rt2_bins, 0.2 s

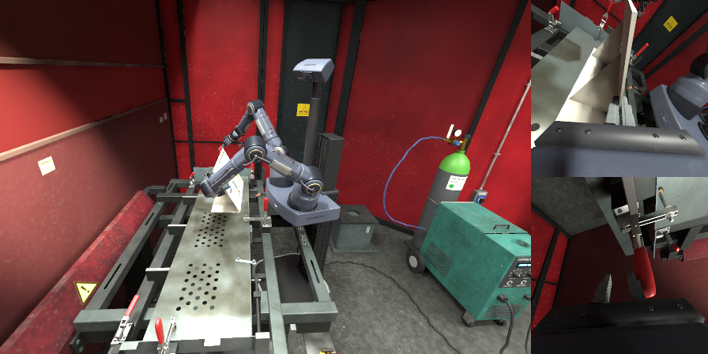R 351 -704 258, 61 -36 -71, 50 87 -1, 29. L 434 -94 219, -48 -77 -41, -83 26 49, 3. Base. Camera 647 1117 836, -32 -85 -41, -94 33 5

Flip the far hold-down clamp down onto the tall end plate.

0 128 128 128 128 128 128 186 128 128 128 128 128 128 254 128 128 128
